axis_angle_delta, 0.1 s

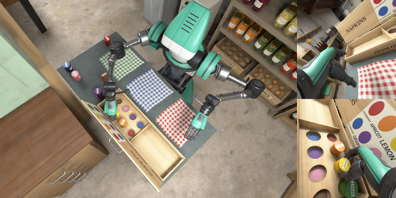R 698 -108 72, 1 1 -100, 80 60 1, 41, tips 15 16 124, 24 73 125, 6 71 125, -10 43 56, -22 42 51. L 522 328 155, 35 2 -94, -94 -7 -35, 96, tips 15 12 123, 21 -106 124, 4 -106 125, -13 -107 122, -28 -104 102. Base. Camera 902 237 1264, -33 -18 -93, -59 81 5

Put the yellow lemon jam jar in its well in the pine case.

right position: 0.0 0.0 0.0; rotation: -0.09 0.99 0.08 0.1; gripper: 2.6; thumb: 0.2 2.2 -0.4; index: -0.1 -1.1 -0.2; middle: 0.0 -0.9 -0.2; ring: 0.0 -0.1 0.0; little: 0.0 0.0 0.0
left position: 0.0 0.0 0.0
base: 0.0 0.0 0.0
